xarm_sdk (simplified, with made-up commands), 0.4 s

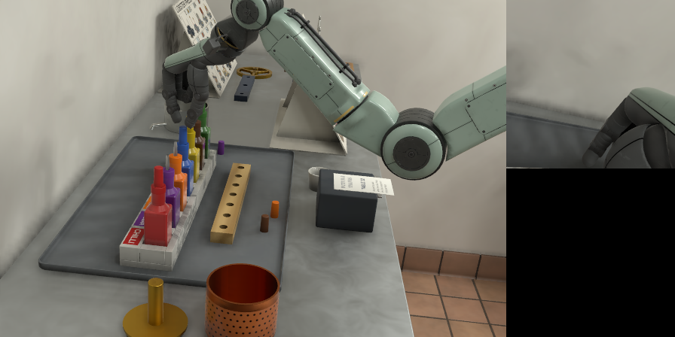R 785 -181 195, 5 -3 -100, 86 -51 6, 1, tips 19 43 149, 21 73 150, 8 52 89, -13 49 79. Base. Camera 567 943 594, 7 -91 -40, -99 -10 6
arm.set_servo_cartesian([785.5, -181.5, 195.0, 176.7, 0.1, 59.5])
arm.set_gripper_position(5)
arm.move_thumb(19.4, 42.7, 148.5)
arm.move_index(21.0, 73.0, 150.2)
arm.move_middle(8.2, 51.9, 88.8)
arm.move_ring(-13.5, 48.6, 79.3)
base.move(0.0, 0.0, 0.0)

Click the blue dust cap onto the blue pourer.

arm.set_servo_cartesian([788.0, -182.1, 198.2, 176.9, 0.1, 59.5])
arm.set_gripper_position(2)
arm.move_thumb(19.4, 48.8, 148.6)
arm.move_index(21.7, 64.9, 150.3)
arm.move_middle(8.1, 52.0, 89.2)
arm.move_ring(-13.5, 48.7, 79.7)
